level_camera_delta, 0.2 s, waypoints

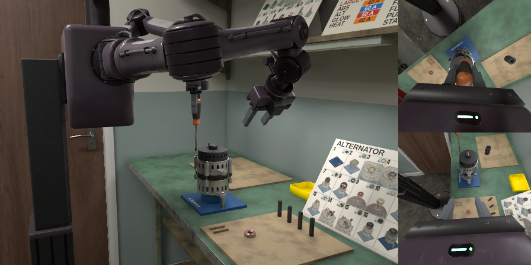R 157 127 927, -29 71 65, 91 0 41, 50. L -12 133 1270, 0 100 0, 26 0 97, 33. Base. Camera 494, 0 17 99, 100 0 0

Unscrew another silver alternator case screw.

R500501500500500500500 L500495498500552500490 B500500500
